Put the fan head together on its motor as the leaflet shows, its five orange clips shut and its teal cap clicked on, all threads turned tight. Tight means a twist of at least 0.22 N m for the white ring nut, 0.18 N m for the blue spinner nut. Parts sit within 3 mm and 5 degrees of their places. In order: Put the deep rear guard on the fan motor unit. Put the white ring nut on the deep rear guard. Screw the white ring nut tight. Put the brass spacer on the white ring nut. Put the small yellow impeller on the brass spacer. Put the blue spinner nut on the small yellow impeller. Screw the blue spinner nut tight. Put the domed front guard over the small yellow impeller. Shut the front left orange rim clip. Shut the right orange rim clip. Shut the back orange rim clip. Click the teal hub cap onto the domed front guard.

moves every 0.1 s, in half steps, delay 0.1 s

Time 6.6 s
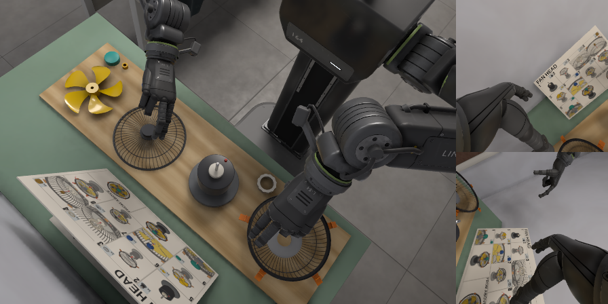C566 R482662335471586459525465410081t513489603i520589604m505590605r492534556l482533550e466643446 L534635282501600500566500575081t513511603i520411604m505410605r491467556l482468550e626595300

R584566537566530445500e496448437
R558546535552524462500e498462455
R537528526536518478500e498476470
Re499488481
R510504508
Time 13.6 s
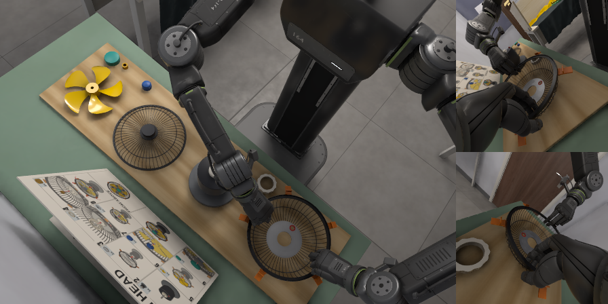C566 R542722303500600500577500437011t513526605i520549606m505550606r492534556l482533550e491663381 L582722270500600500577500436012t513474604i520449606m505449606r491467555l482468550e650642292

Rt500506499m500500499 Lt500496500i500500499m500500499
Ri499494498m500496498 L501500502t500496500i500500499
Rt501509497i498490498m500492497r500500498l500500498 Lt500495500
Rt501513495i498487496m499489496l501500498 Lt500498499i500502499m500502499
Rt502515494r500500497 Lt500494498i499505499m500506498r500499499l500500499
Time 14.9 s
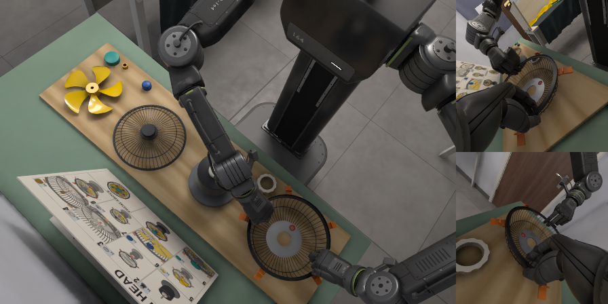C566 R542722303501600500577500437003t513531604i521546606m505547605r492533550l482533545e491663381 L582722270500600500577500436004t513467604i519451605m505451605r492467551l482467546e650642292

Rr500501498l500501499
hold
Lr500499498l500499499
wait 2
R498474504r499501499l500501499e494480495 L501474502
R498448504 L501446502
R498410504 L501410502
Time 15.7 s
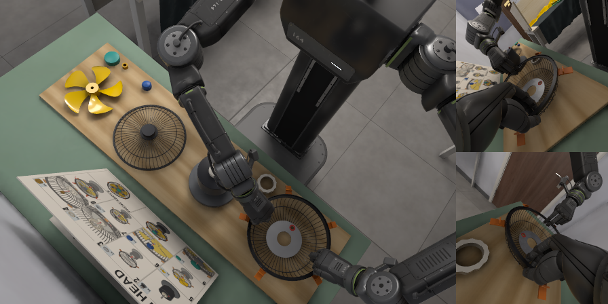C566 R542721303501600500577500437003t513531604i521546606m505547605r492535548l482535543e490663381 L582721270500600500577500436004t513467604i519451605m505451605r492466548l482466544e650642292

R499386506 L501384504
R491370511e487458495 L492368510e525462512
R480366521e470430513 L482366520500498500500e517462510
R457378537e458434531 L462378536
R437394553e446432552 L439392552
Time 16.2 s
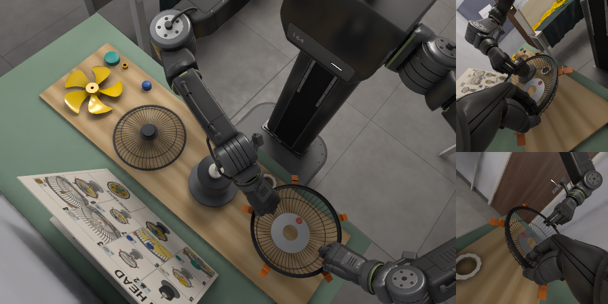C566 R540697304500600500577500437003t513531604i521546606m505547605r491535547l482535543e484650383 L580697272500600500578500437004t513467604i519451605m505451605r492466548l482466543e656635295

R418410568e441448570 L422408566
R408420575 L412418573
R404428579 L406426579
R401436582502498499500 L406434582
R398450585 L401448585e430462480
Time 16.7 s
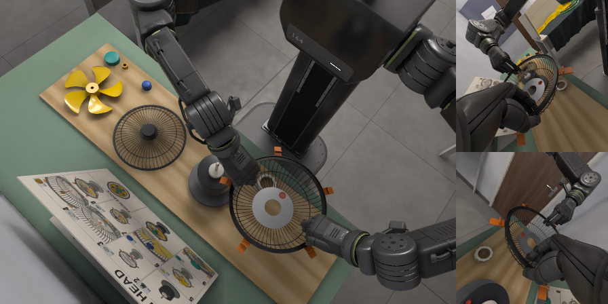C566 R523681317501600499577499437003t513531604i521546606m505547605r491535547l482535543e473642398 L563681285500600500578500437004t513467604i519451605m505451605r492466548l482466544e649629292

R393464588t502515494i496489495m500493497r500501500 L398462587e419460481
R390480590 L394476590t500489496r500499499l500499499
R390490590 L393488591
R395506587e479504597 L398504587
R405520577 L408520578500498500500
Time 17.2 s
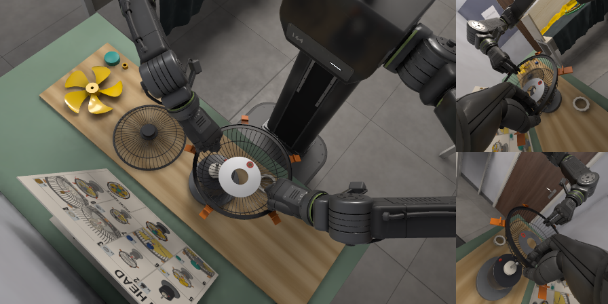C566 R504677332501600499578499437003t513531604i519546606m506547605r491536547l482535543e467642415 L544677300500600500578500437004t513467604i519451605m505451605r492465547l482465543e636624289

R432544556 L436542556
R462562533 L465560534e452516494
R486572515 L487572513e472524495
R497572507 L498570504e482526495
R502552503 L503552501e488520496
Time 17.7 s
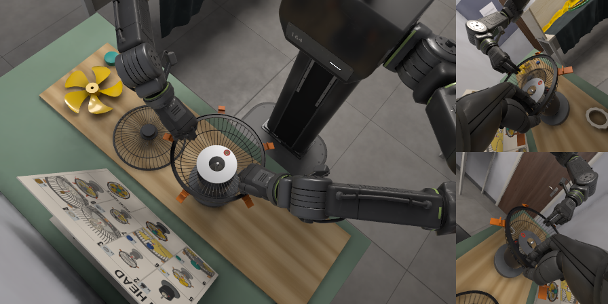C566 R494686341502600500578499437003t513531604i519546606m506547605r491536547l482535543e465646427 L534686309501600500578500438004t513467604i519451605m505451605r492465547l482465543e623624288

hold
L504512502
R501504502
hold
hold
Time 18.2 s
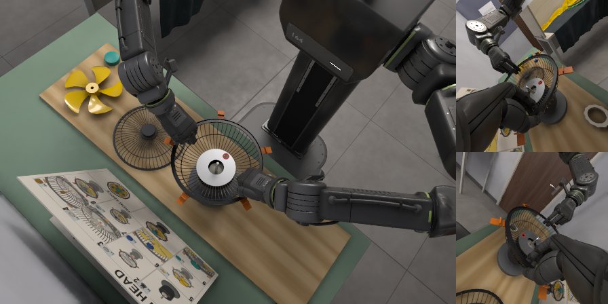C566 R494691341501600500578499437003t513531604i519546606m506547605r491536547l482535543e465648427 L534691309500600500578500438004t513467604i519451605m505451605r492465547l482465543e621626287

R502504499 L503504498
R503510498 L505510497
R503514498 L505514497
R502516499 L505514497
R502516499 L503514498
R500516500i498489496 L503514501
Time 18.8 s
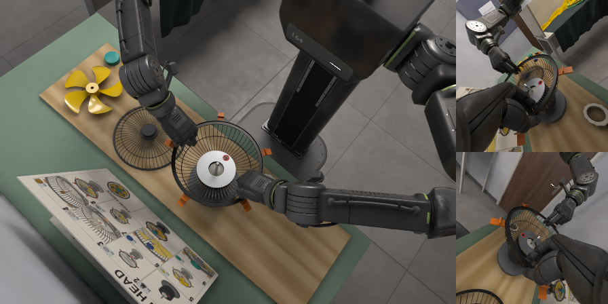C566 R494693340501600500578499437003t513531604i519546606m506547605r491536547l482535543e466649427 L534693308500600500578500438004t513467604i519451605m505451605r492465547l482465543e621627287

R501514502 L503514501
R501514502 L503514501
R501512502 L503512501
R501510502 L503510501
R501506502499498503500
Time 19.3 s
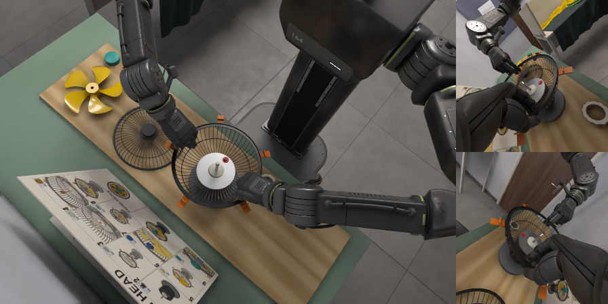C566 R494696340501600500578499437003t513531604i520547606m506547605r491536547l482535543e466651426 L534696308500600500578500438004t513467604i519451605m505451605r492465547l482465543e621629287

hold
hold
R501500502501500502500
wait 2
Rt502511496i499492497m499494497 Lt500492497i500506498m499506498r500499500
Rt501504499i500497499m499498499 Lt500497499i500502499m500502499
R500498500t500499500i500501500m500501500 Lt500501500i500499500m500499500r500501500
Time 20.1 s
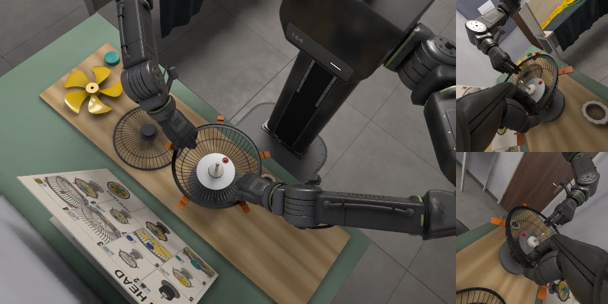C566 R494697340501600500578500438003t513531604i520547606m506547605r491536547l482535543e466651426 L534697308500600500578500438004t512467604i520451605m505450605r492465547l482465543e621629287

Rt500499500i499501500m500501500 Lt500501500i499499500r500501500
Rt500498500i499502500m500502500 Lt500502500i499498500m500498500
Rt500498500i499502500m500502500 Lt500502500i500498500m500498500
R503500501t500494500i500507500m500506500r500499501l500499501 Lt500507500i500494500m500494500r500500501l500500501
Rt500489500i500511499m500511499r500499504l500500502 Lt500510500i501492500m500492500r500500503
Rt500492500i500509499m499509499r500499503l500499503 Lm500494500r499499504l500502504
Rt500495500i500505499m499505500r500499505l501498504 Lt500506500r500501505l500501503
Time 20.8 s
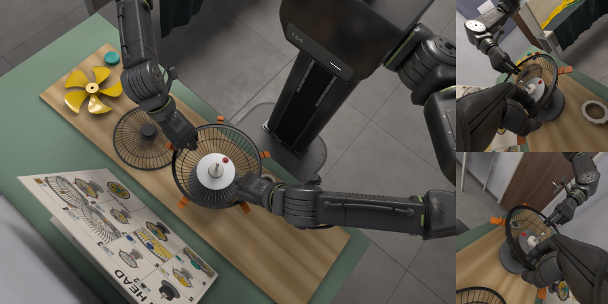C566 R494697340500600500578500438018t513524604i520555606m506555605r491535548l481535544e466651426 L534697308500600500578500438018t512475604i519444605m505444605r492465548l481465543e621629287

Rr500499504l501498504 Li500499500r500501503l501502505
Rt500499500r500499504l500500502 Lt500502501r500500502
R501498502r500500502l500500501 Lr500500502l501501503
Rr500500502l500500501
Lr500500502l500500501
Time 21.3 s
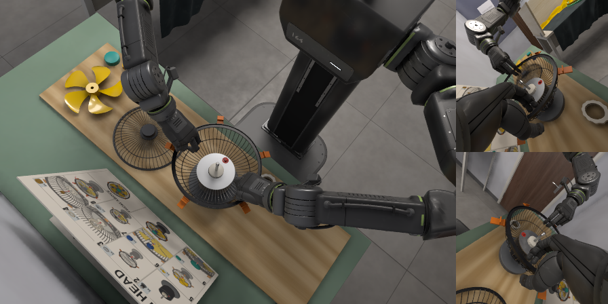C566 R494697340500600500578500438028t513519604i520560605m505560605r491534555l482533549e466651426 L534697308500600500578500438028t512481605i520440605m505441605r492466554l482467549e621629287

R501496502l500500501 L501496502
Rl501500501 Lr500500501
hold
R501490504 L504492502
R497460517500504500500 L508462502500498500500
R492428535501510502500t500499500i500501500m500501500e493464536 L517434500500494500500t501502500i500498500m500497500e523466506
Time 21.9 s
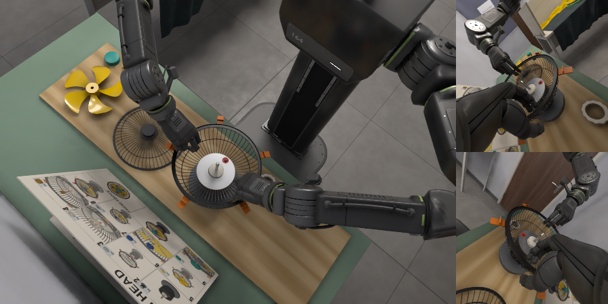C566 R494696340500600500578500438028t513519604i520560605m505560605r491534556l482533550e466651426 L534696308500600500578500438028t512481605i520440605m505441605r492466555l482467550e621629287

R478432571501520502500e494460579 L528432498498480501500t501508500i500492500m500492500
R466458606500530500500 L539450500500468500500t500513500i500487500m500487500
R451496626500536500500 L549474498500458500500t500517500i500483500m500483500
R438522632500540500500 L554488497500454500500t500514500i500487500m500487500
R428542628502540499500 L554498497500454500500e568502511
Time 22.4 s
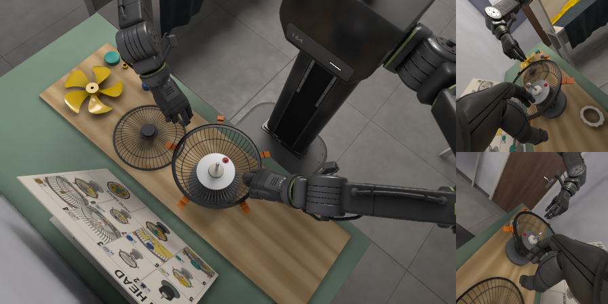C566 R488688356500600500567500426030t513518604i520561605m505561605r491534556l482533550e465645442 L540687307500600499588500452057t512495605i520425605m506425605r492466555l482467550e629622289

R421556622502540499500 L553506495500454500500e566516511
R418562617502540499500 L548516496500454500500e562528509
R417564615501542502500 L545530495500458500500e552532508
R417562615501542502500 L537562497500470500500e536548502
R417562615501540502500 L528594498
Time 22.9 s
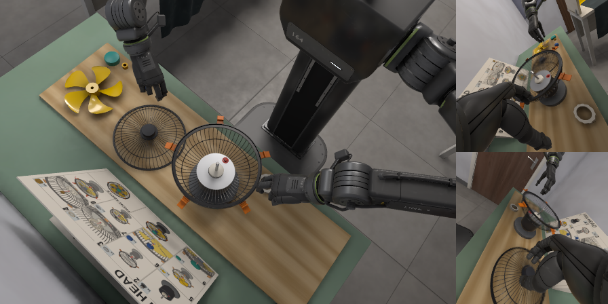C566 R472699379500600500544500410030t513518604i520561605m505561605r491534556l482533550e473643468 L550690306500600499598500480068t513501605i520421605m506421605r492466555l482467550e643625291

R416564614501540502500 L517620500
R416564614501540502500 L510630508
R416564614501542502500 L503624532
R417562615501542502500 L500608563500500500500
R417562615501542502500 L498578596
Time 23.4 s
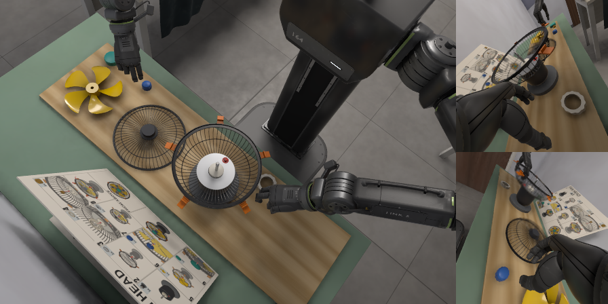C566 R455712400500600500518500402030t513518604i520561605m505561605r491534556l482533550e482640481 L552712308501600500599499485068t513501605i520421605m506421605r492466555l482467550e642636289

R421560610501538502500 L497550612
R442544581501528502500 L497524592
R466524550
hold
hold
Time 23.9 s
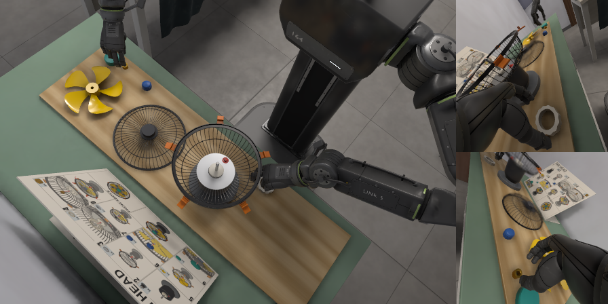C566 R443721417500600500498500400030t513518604i520561605m505561605r491534556l482533550e485638485 L551721324501600499599499485068t513501605i520421605m506421605r492466555l482467550e636647288

hold
hold
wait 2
R503498498 L503500501
R505498497 L506500501
hold
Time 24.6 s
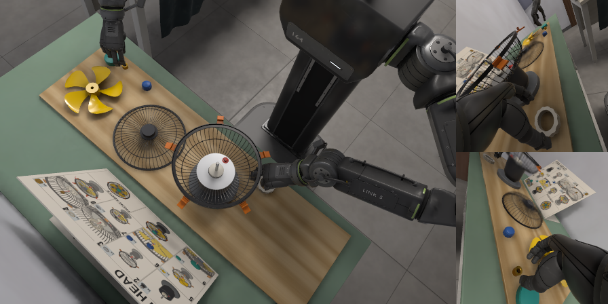C566 R442721417500600500498500400030t513518604i520561605m505561605r491534556l482533550e485638485 L551721325500600500599500485068t513501605i520421605m506421605r492466555l482467550e635647288

hold
hold
hold
L500518500
L500536500501500502500
L500544500
